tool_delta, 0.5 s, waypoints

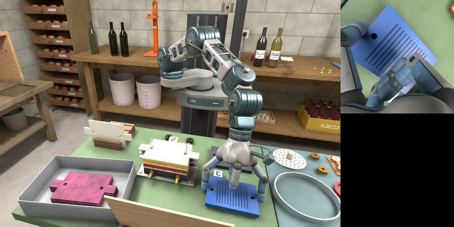R 183 487 427, -8 94 -33, -97 0 25, 137, tips 0 -80 157, -23 0 97, 0 77 157, 14 0 130. Base. Camera 510, 0 48 88, 100 -1 0

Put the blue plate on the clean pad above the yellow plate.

R536507394500500500485t500509502i499500501m500485501r502500498 B500500500
